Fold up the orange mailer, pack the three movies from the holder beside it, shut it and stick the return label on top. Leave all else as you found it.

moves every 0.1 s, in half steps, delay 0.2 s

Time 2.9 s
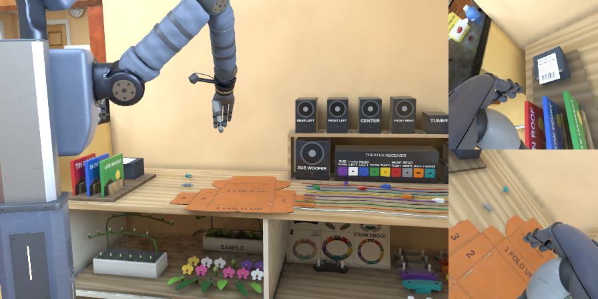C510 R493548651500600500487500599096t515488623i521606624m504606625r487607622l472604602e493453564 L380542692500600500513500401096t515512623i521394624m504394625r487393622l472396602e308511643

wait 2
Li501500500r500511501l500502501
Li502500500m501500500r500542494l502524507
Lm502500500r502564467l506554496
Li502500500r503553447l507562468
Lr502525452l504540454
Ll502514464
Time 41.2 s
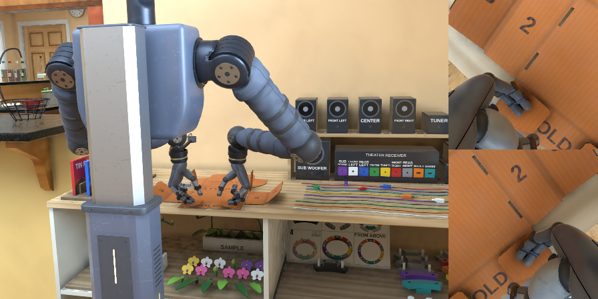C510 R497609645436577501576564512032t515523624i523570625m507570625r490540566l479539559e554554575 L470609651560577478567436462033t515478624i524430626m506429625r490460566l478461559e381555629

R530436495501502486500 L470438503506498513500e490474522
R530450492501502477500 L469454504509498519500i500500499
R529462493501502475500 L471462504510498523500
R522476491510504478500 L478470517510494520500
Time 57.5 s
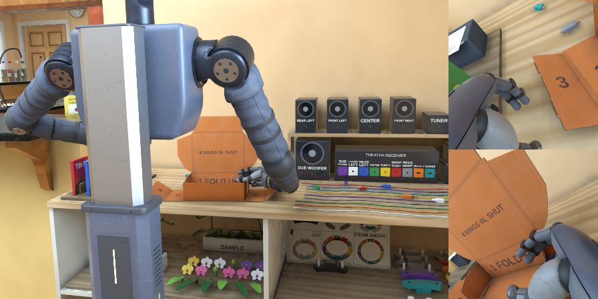C510 R511600681405520525523486596039t515520624i524574625m506573625r490540566l478539559e536566575 L415605677514599499499500400052t515487624i524420625m506420625r490460566l478461560e338535619

L514532504496502496500
L520538501496500493500
Rt494498500m497504501 L524536500495500488500
Rr499499500 L538524501496500474500
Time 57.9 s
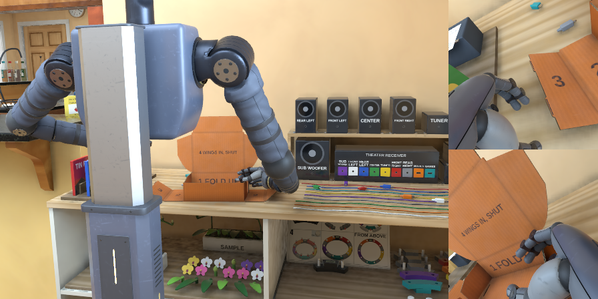C510 R511600681405520525523487596038t515521624i524574625m507573625r491541566l479539559e536566575 L416608677516599498498498400052t515487624i524420625m506420625r490460566l478461560e339536619

L552506502497500460500
L558498502508506464500
L559494503524512476500
L559486506543512494500e522548470
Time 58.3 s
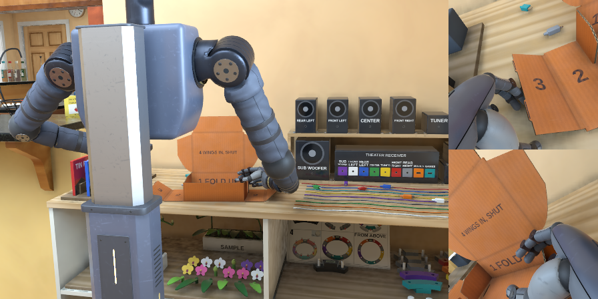C510 R511600681405520525523487596039t515520624i524574625m507574625r490540566l479539559e536566575 L425613677534594495497496400052t515487624i524420625m506420625r490460566l478461560e341540617

L557476510555506507500t500502500i500497500m500497500e535562461
L563464508557494519500t500504500i500495500m500496500e555572462
L574456501554484527500i501494500e578572476
L579452499541486533500i502495500
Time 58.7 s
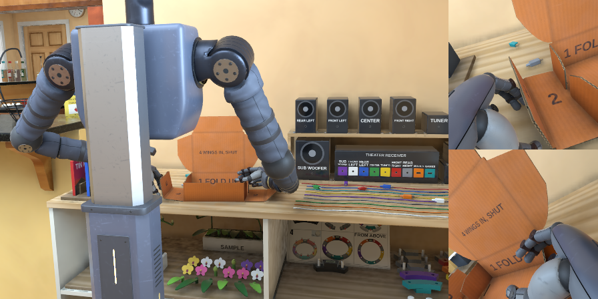C510 R511600681405520525523487596040t516520625i524574625m506575625r490540566l478539559e536566575 L436609678541589519490524404052t515487624i523420625m506420625r490460566l478461560e345550611

Rt493498499m497500500 L581458500525494537500
Rm497499500 L570472507508512533500t502500501i502497501
L560486513491532526500i502499501
Rm497499500r501501500 L544500517475548523500
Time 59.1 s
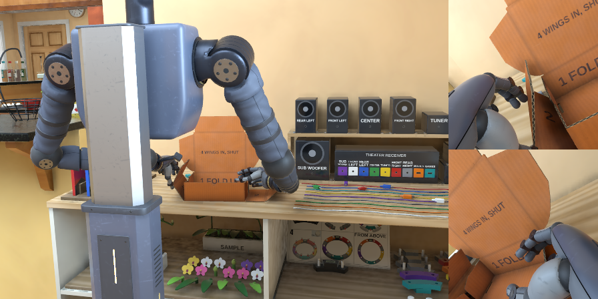C510 R511600681405520525523487596039t515521624i524574625m506576626r490540566l478539559e536565575 L451599679519586548489551414061t514491624i523414625m506416625r490460566l478461560e362562609

Rt493496500 L530510519463558522500t500499500i501499500m500501500e484426587
L522514518464558519500t500497500i500503500m500502501e485414588
Rt493495500m498499500 L518514514468556518500
L515520508468554518500t500496500i499504500m501503501
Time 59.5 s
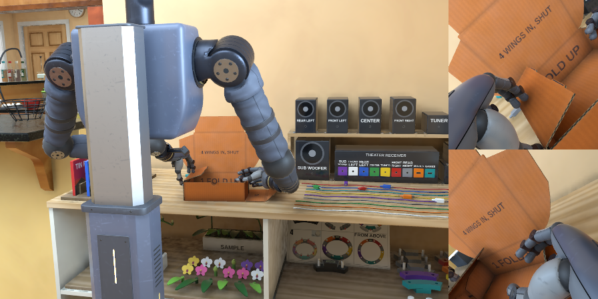C510 R511600681405520525523487596038t515521624i524574625m506575626r490540566l479539559e536565576 L461598680515594530454533418061t515491625i524412626m506416625r490460566l478461560e365553624

L512524508475554517500i499504500
L509522508484556515500i500504500
L507520507489558515500t500496500i500504500m500505501
R499522496t493496499 L503520506501560513500i500505500
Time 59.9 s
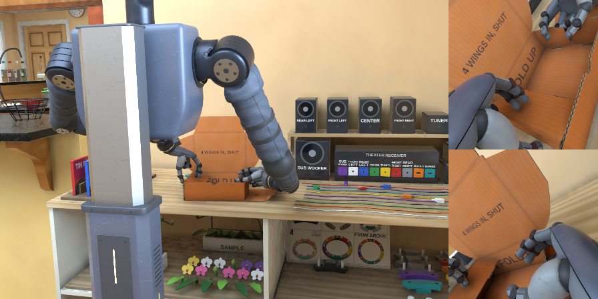C510 R511600681405520525523487596039t515520625i524574625m506574625r491541566l479539559e536565576 L464599682510599506421511440054t515487625i524417626m507419625r490460566l478461560e366536639

Rm499501500 L503524503511564509500i500502500m500502500
L501532499519560515500t500495499i500503499m500502499r500500498l501499499e531498510
R499524496 L500534500523552523500l501499498e535496512
L499530499519532521500r500500497
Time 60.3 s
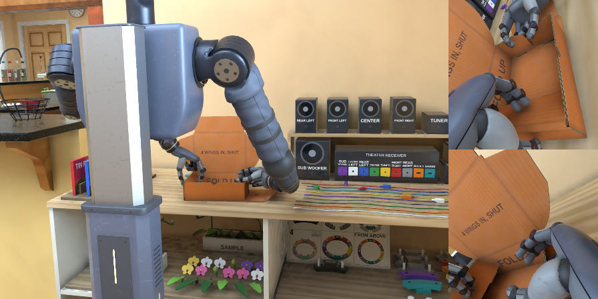C510 R511600681405520525523487596039t515520624i524574625m506573625r491541566l479539559e536565575 L465603683503600505402504480047t516484625i524422626m507422626r490460566l478461560e373527646

R500522494 L497522500515510514500t500495499i500503500m500505500r500499498l500500498
L496512501508500506500
L494506503503500503500t500496500i500504500r500499499l500500499
L494502503500500503500t500497500i500504500m500504500
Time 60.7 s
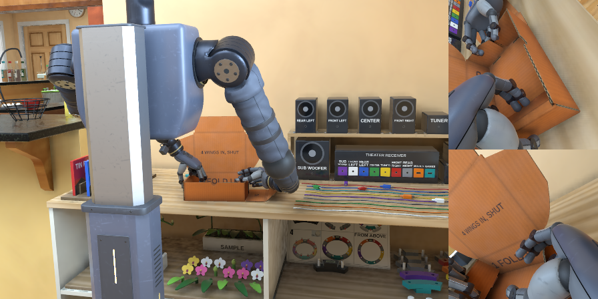C510 R511600681405520525523488596039t515520624i524574625m506573625r491541566l479539559e536566575 L464608683493598520400492504041t516479624i524423625m507424625r490460563l479460558e378526648

L494500503501500504500t500497500
L496500501500498506500t500497500i500504500m500504500
L497500503i500505500m500505499
Rm498502500 L496500501499500499500t500498500
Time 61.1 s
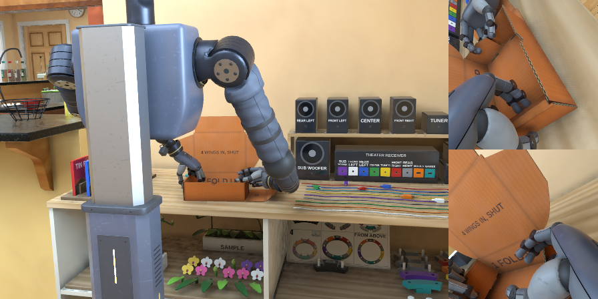C510 R511600681405520525523488596039t515520624i524574625m506573625r491541566l479539559e536566575 L463608683491597522401489504034t516475623i524426625m507426625r490459562l478460557e377525648

L491502502499502490500t500498500i499505500m500505499
L489502502497506479500t500497499i499505499m499505499
Rt492497500 L487502504496508469500i499505499
L486502505498506464500i500505499m500505499
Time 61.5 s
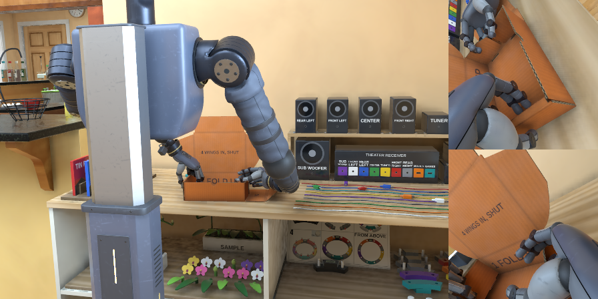C510 R511600681405520525523488596039t515520624i524574625m506574625r491541566l479539559e536566575 L462607683492597522400491504029t516472624i524427626m507428625r490459562l478460557e375525648

L484504506498506464500t499499500
L484504506498506464500t500498500i500505499m500505499r500500499
L484504506498506467500t500497500i499506499m500506499l501500499
L488504508500504479500t500495499i499506499m500507498r500500498
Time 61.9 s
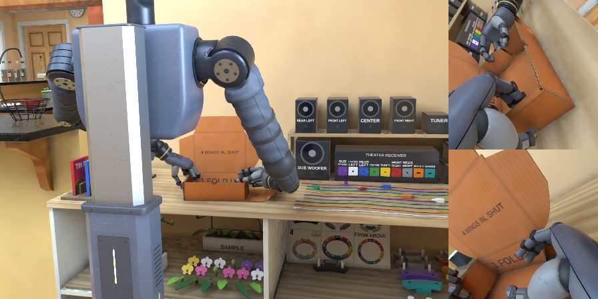C510 R511600681405520525523488596040t515519625i524574625m506574625r491541566l479539559e536566575 L460607682517597519402515510025t516470623i524429625m506429625r490459562l478460557e367533641

Lt500495499i499507499m500507498l500500499
Rt492498499 L497500505t500494499i500507499m499508498
R499522496 Lt500494498i499508498m499509497l500500499
R499522496m498500501r499499500 Lt500494498i499509498m499509497
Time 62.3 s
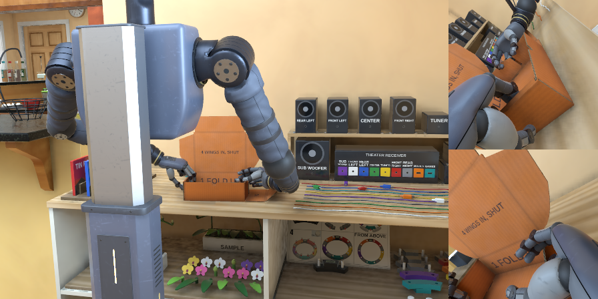C510 R511600681405520525523488596040t515519625i524574625m506574625r491541566l479539559e536566575 L459608683532593518406530513019t516465622i523431625m507431626r490459561l479460556e364542634

Lt500494499i499509498m500510497l501499499
Lt501495499i499509498m500510497r500499499
R499522496 Lt501495499i499510498m500510497
Rt491498499 Lt501494498i499511497m499512496l500500499
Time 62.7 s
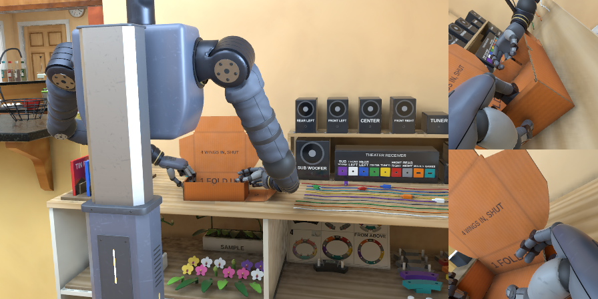C510 R511600681405520525523487596039t515520625i524574625m506574626r490540566l479539559e536566575 L459608682532593518406530513009t516458620i523434625m506433625r490459560l479460555e364542634

Lt501492497i499512497m499512495r500500499
Rm498500499 Lt501491496m499513495
Lt501490496i499511497
Lt501489495i498511496m500513495r500499499l500500499
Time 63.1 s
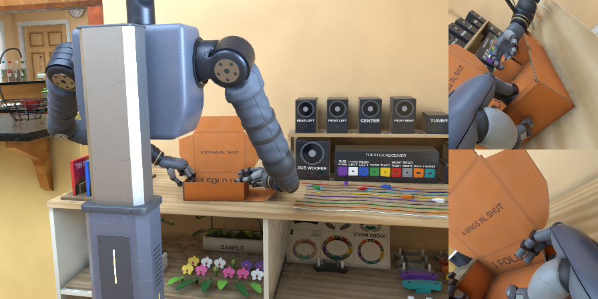C510 R511600681405520525523487596039t515520625i524574625m506574626r490540566l478539559e536566575 L459608682532593518406530513005t516457621i524437625m506436625r490458560l479459554e364542634

Rm498501500r500501501 Lt501488495i498512496l500499499
Lt501487494m500513494r500499499
Lt502486494i498513496m499514494r500500499
R499520496t491498498 Lt502485493l500500499
R496508496r501500500 L497502508i498514495m499515493r499500499
R489494497 L501502510499500501500t502484492
R476490500m498502500 L505500512500500503500t502483491i498515494m499516492r500499499
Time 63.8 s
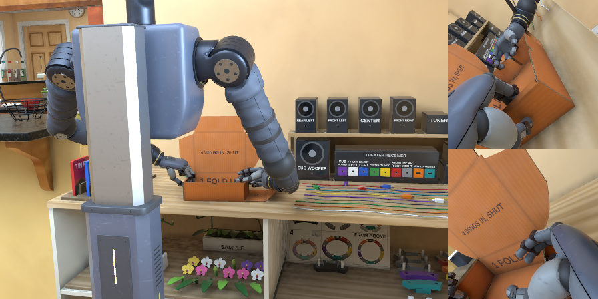C510 R511600681405520525523488597039t515520624i524574625m506573625r490541566l478539559e536566575 L459608682533593518406531513003t516456620i523438625m506437626r490458558l478459552e364542634

R467490502t497497500e498504491 L508502512501502504500t502482491i498514495m499515493r500499499
R480480502t505502501i500499500m501499500 L511502509500502506500
R506470497500500500500t506506501i500498500m502497500r499500499 L507502507501502507500
R512470487498502489500t506504501i500499500m502499500 L484502506501502510500e498478513
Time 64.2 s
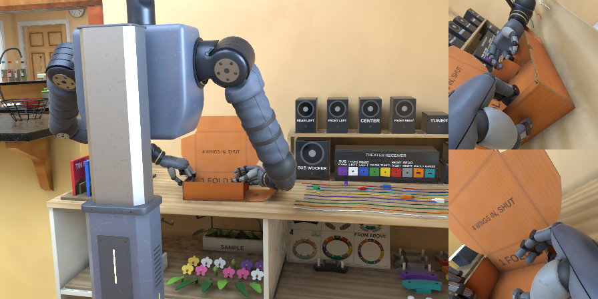C510 R506598681405520525523489597042t507518623i524574625m504575625r491541566l479539559e536567573 L460608684531594517405529514003t516457621i523439625m506438625r490457557l478459552e366541636

R504476475494506473500t504497501i500504500m501503500 L454502509502504514500
R495476467492506461500t503492501i500507500m500507500 L431502510503504519500
R489476467490506456500t502492500i500507500m500506500 L422502508503504521500t503480490r500500499l500499499
R497484476490504458500 L434504508502502517500
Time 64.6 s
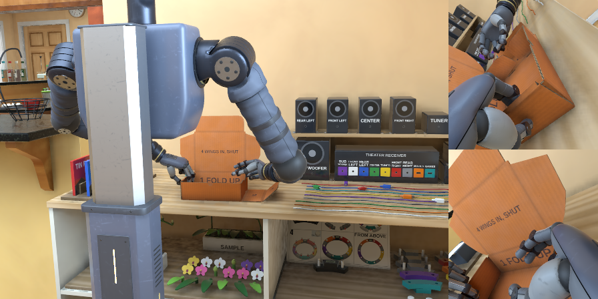C510 R507593679408529526524489596037t513521624i524573625m506574625r490541566l479539559e544564566 L456608686524595518404521517003t516457621i523439625m507438625r490457557l478459552e365537638

R508492485489500464500e575422518 L457504506501502513500
R512498492488496468500t500499500e546444521 L467504505501502510500t502479489i498512495m499512494
R512500492486496464500e523468514 L463504506501502510500
R519502491481496452500e509484510 L453504504501502513500
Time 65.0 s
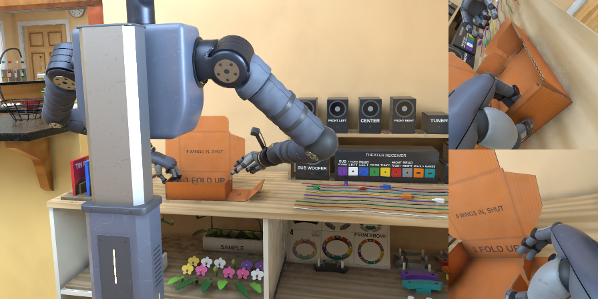C510 R508590673423558525523489597051t515514624i524580625m506580625r490541566l479539559e564549564 L443607688513597519402509519003t517457621i523439625m507439624r490457556l478458551e359532638

R526506490479500446500e502492514 L449506506502502514500
R530514489481504452500 L454506506502502511500
R531526486485506462500 L464506505501502510500i499513496m499511496
R529534485486506467500 L479512503501500507500
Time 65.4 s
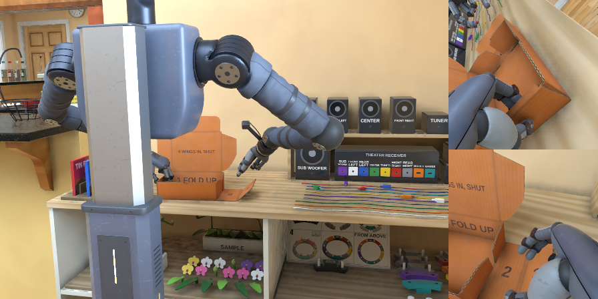C510 R513592670445582515518495598052t515513624i524580625m506580625r490541566l479539559e567544567 L434607689505598520402501521003t517457621i523439624m506439624r490457556l478458551e356529638

R528538483488504468500 L490516501
R525538483490504471500 L493516498
R522536483491506475500
R518530484493504480500
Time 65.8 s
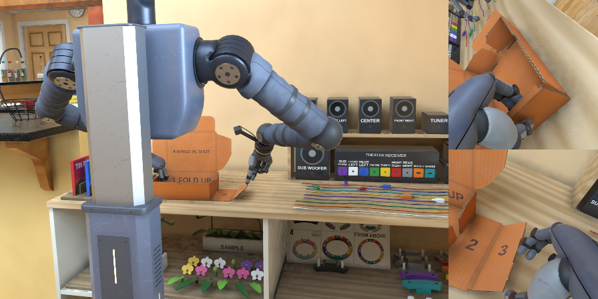C510 R520599666469595507522500598052t515513624i524580625m506580625r490541566l479539559e567545568 L430607690502598521402497521003t517458621i523439625m506439624r490457556l478458551e354528638

R512522489494502484500
R507512496 L494516500
hold
R500500503499500499500
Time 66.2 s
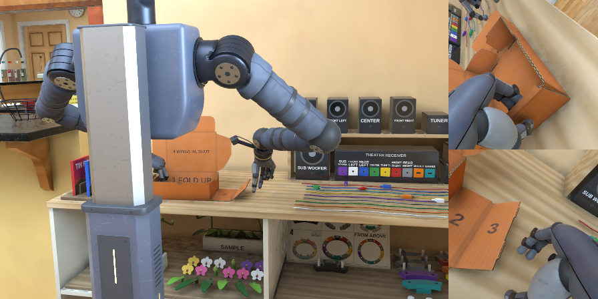C510 R525605663485599503525501597052t515513624i524580625m506580625r490541566l479539559e565546567 L430607690502598521402497521003t517458621i523439625m506439624r490457556l478458551e354528637

hold
Lt501478488i498512496m500510496
R498506504
R497520508500500503500
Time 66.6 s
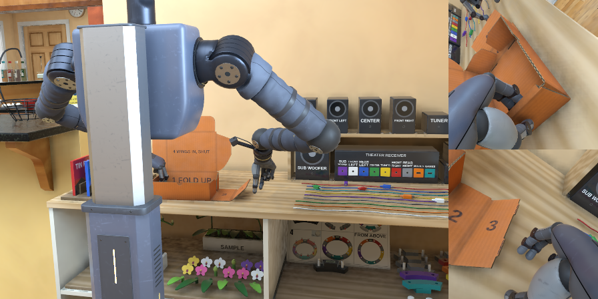C510 R525605663486599502525502597052t515513624i524580625m506580625r490541566l479539559e565546568 L430608690502598521402497521003t517458621i523439625m506440624r490457556l478458551e355528637

R494532514501500507500
R491536516499502511500
R483530517501502516500
R465516515504500531500
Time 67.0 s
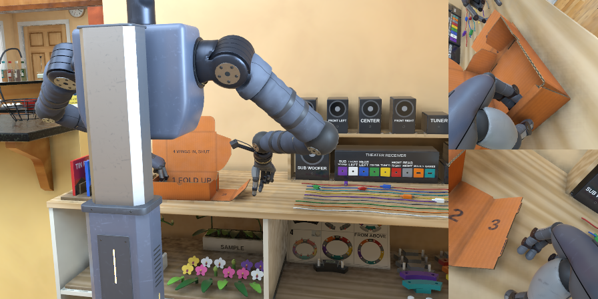C510 R525609664484599502525502597052t515513624i524580625m506580625r490541566l479539559e564548568 L430608690502598521402497521003t516458621i523439625m506439624r490457556l478458551e355528637

R450502513511498539500
R447494515521492527500
R444490518532486509500
R443478524547490490500e450558462
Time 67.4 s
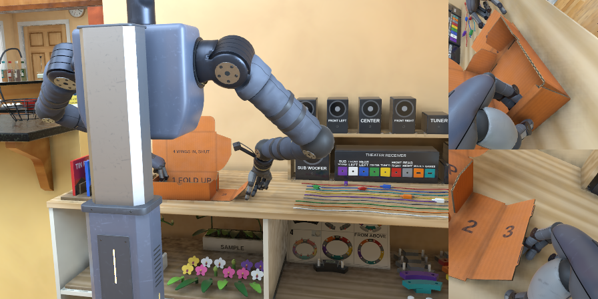C510 R517613667464593506524504597052t515513624i524580625m506580625r490541566l479539559e561551569 L430608690502598521402497521003t516458621i523439625m506439624r490457556l478458551e354528637

R441468524555498475500t500496500i500505500m500504500e410588441 Lt501477488m500509497e503498503
R432460517549508465500e363600437
R428456516539516460500i502506500 L496516498
R427458517525514459500
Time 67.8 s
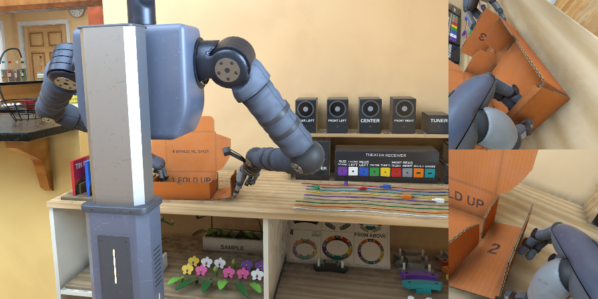C510 R506608672467589532517472594053t515513624i522580625m506581625r490541566l479539559e550562561 L430608690502598521402497521003t516458621i523439625m506440624r490457556l478458551e354527638

R425464521511502461500t511499501i502502500 Lt501477488i499510497m499506498
R429478526496482471500t515500502
R439496531481466485500t520501503i501500501 Lt501475487
R466508531469454490500t514502501
